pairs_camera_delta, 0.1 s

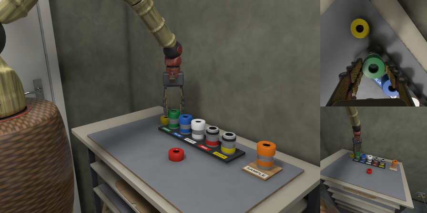R 64 18 1216, 3 95 31, 100 -2 -5, 57. Base. Camera 1360, -3 -95 -31

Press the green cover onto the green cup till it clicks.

position x=-1 y=+10 z=+3 rotation rx=+0.2 ry=+0.0 rz=-0.1 grip=-9 | base forward=+0 left=+0 turn_left=+0.0
